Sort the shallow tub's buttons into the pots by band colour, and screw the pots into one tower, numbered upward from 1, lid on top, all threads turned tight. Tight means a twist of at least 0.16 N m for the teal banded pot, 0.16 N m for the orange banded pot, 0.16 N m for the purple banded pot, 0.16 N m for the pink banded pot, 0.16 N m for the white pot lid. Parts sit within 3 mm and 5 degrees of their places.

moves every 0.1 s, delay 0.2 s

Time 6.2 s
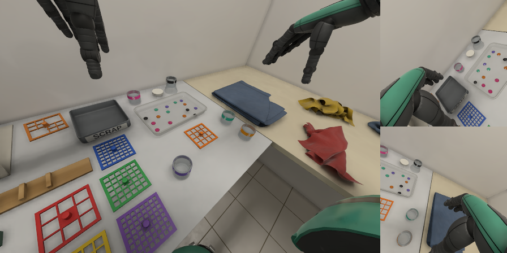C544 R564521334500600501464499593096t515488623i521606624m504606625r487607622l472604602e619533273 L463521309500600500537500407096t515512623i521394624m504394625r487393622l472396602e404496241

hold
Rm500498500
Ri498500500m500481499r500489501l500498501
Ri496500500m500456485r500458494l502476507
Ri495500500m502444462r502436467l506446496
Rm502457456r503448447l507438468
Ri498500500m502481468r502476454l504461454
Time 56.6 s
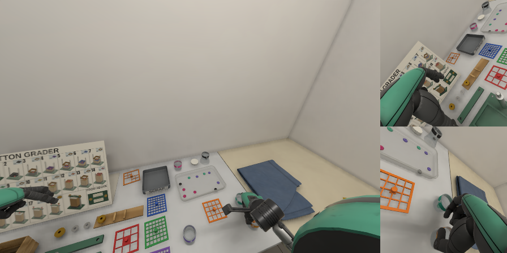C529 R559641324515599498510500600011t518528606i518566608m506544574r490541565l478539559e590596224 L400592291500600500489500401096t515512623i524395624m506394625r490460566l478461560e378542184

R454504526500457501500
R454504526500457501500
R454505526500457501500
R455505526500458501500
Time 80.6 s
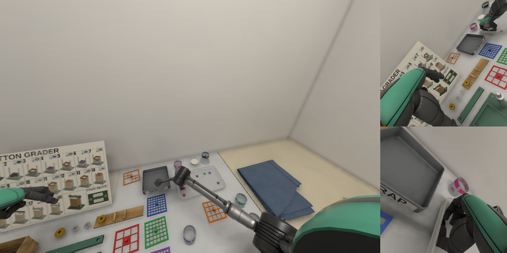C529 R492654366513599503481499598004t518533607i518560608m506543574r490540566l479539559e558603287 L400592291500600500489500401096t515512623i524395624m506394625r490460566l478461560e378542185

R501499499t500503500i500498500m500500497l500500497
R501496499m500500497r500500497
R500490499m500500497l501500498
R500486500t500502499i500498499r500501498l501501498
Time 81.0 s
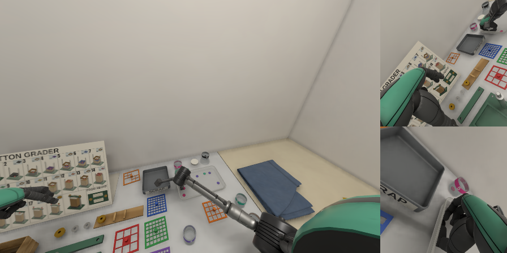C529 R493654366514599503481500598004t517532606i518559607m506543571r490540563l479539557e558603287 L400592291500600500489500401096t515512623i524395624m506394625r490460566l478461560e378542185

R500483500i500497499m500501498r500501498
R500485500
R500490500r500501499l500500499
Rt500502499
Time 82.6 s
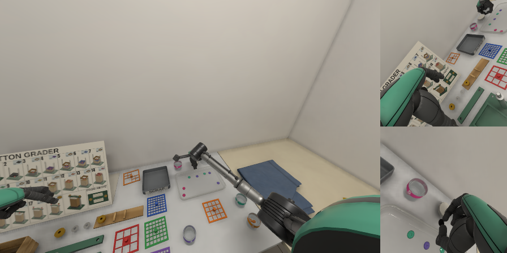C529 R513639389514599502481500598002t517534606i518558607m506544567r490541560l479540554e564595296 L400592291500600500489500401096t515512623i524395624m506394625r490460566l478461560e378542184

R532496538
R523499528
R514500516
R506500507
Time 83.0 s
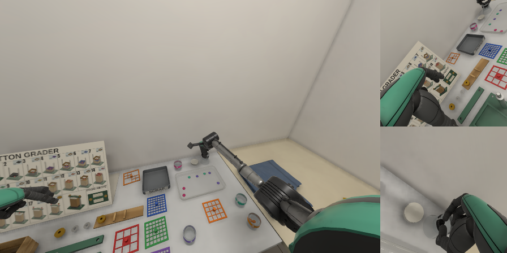C529 R527636406513599502481500598002t517534606i518558607m506544567r490541560l479540554e563588304 L400592291500600500489500401096t515512623i524395624m506394625r490460566l478461560e378542184

R502500502
hold
hold
hold
Rt500501500i500499500
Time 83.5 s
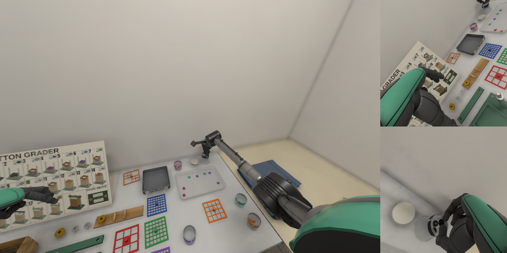C529 R530636409513599503481500598002t517534606i518558607m506544567r490541560l479540554e562585306 L400592291500600500489500401096t515512623i524395624m506394625r490460566l478461560e378542184

Rt499500500i500499500
Rt500499500i500501500
Rt500498500i500502500
Rt500497500i499504500
Rt500495500i499507500m500499503r500500502l500500502
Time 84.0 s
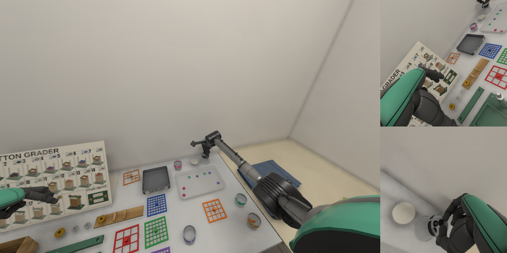C529 R530637409513599503481500598002t517534606i518558608m506544567r490541560l479540554e562585306 L400592291500600500489500401096t515512623i524395624m506394625r490460566l478461560e378542184

Rm500499505r500499505l500500503
Rm500500505
Rm500500504r500499503
Rr500500502l500500502
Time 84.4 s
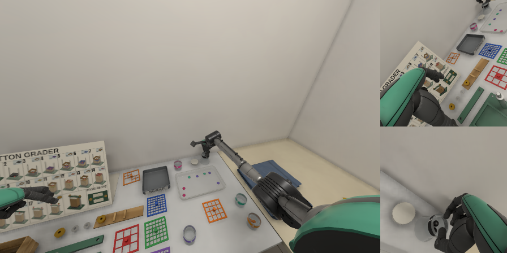C529 R530637409513599503481500598010t517529606i518565608m506543571r490541563l478540556e562585306 L400592291500600500489500401096t515512623i524395624m506394625r490460566l478461560e378542184

R498499496500499500500
R494499490500498500500
R488500480500496500500l500499501
R481502468500493499500
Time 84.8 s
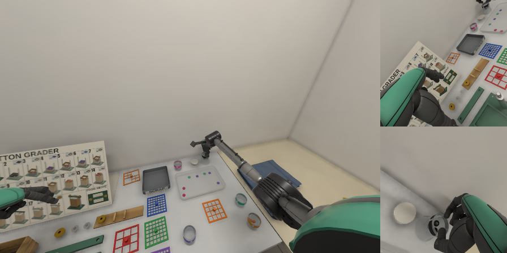C529 R529636408513599503480500598011t517528606i517565608m506543574r490540566l478540558e563586306 L400592291500600500489500401096t515512623i524395624m506394625r490460566l478461560e378542184

R474505456500491500500
R469508448499489500500l501500500
R467510443499488500500e518514477
R465512442499487500500
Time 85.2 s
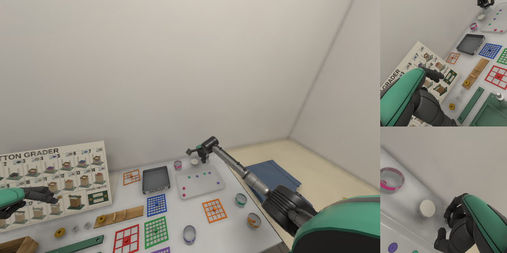C529 R521638394513599505470499595011t517528606i517565608m506543574r490540566l478539559e568591299 L400592291500600500489500401096t515512623i524395624m506394625r490460566l478461560e378542184

R465513442499487501500
R467513445499488501500
R472511452499489500500
R477508462500491500500
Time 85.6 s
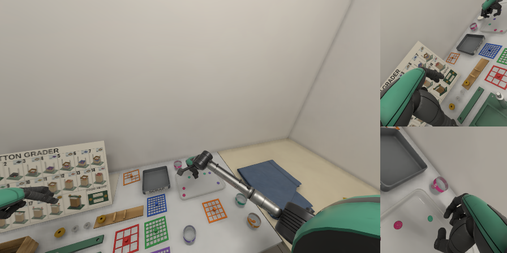C529 R506642371512599507454500589011t517528606i517565608m506543574r490540566l479539559e574597290 L400592291500600500489500401096t515512623i524395624m506394625r490460566l478461560e378542184

R485505474500494500500
R492503487
R497502495
hold
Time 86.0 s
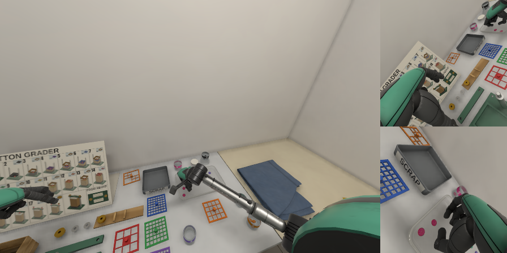C529 R498646358512599509444500583011t517528606i517565608m506543574r490540566l479539559e575600284 L400592291500600500489500401096t515512623i524395624m506394625r490460566l478461560e378542185

hold
R500499500
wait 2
R499500502
R499500504
R499499505
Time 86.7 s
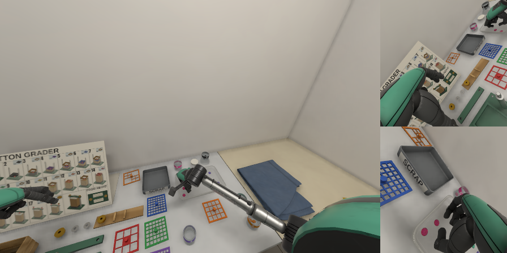C529 R497646357512599508444500583011t517528606i517565608m506543574r490540566l479539559e575600284 L400592291500600500489500401096t515512623i524395624m506394625r490460566l478461560e378542184

R499499505
R499500504
hold
hold
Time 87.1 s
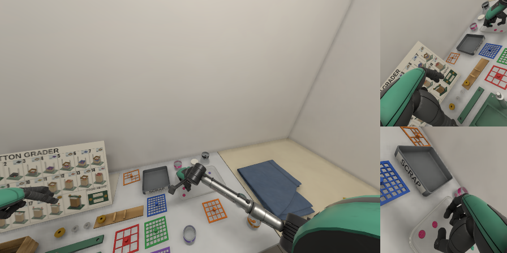C529 R497646359512599508444500583011t517528606i517565608m506543574r490540566l479539559e574600285 L400592291500600500489500401096t515512623i524395624m506394625r490460566l478461560e378542184

hold
R500506500
R501514499
R500517499
R500515499
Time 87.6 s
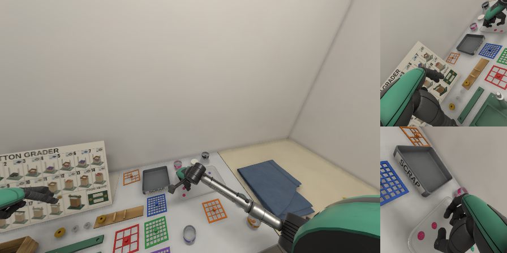C529 R497647359512599508444500583011t517528606i517565608m506543574r490540566l479539559e573600285 L400592291500600500489500401096t515512623i524395624m506394625r490460566l478461560e378542184

R500512500
R500510500
R500506500
R500503500t500502500i500497500
